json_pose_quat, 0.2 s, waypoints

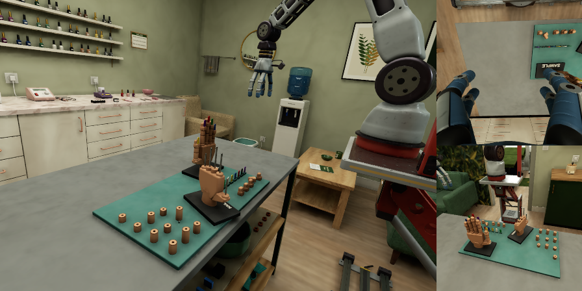R 675 -143 344, 0 0 -100, 1 100 0, 117, tips 18 -67 147, 18 66 147, -18 66 147, -18 -66 147. Camera 269 859 412, 49 -82 -30, -84 -53 9
{"arm": {"position": [0.675, -0.143, 0.344], "rotation": [0.001, -0.003, -1.000, 0.001], "gripper": 0.117, "thumb": [0.018, -0.067, 0.147], "index": [0.018, 0.066, 0.147], "middle": [-0.018, 0.066, 0.147], "ring": [-0.018, -0.066, 0.147]}}

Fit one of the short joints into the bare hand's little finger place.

{"arm": {"position": [0.670, -0.094, 0.339], "rotation": [0.013, -0.011, -1.000, -0.003], "gripper": 0.101, "thumb": [0.018, -0.058, 0.147], "index": [0.018, 0.056, 0.147], "middle": [-0.018, 0.056, 0.147], "ring": [-0.018, -0.056, 0.147]}}
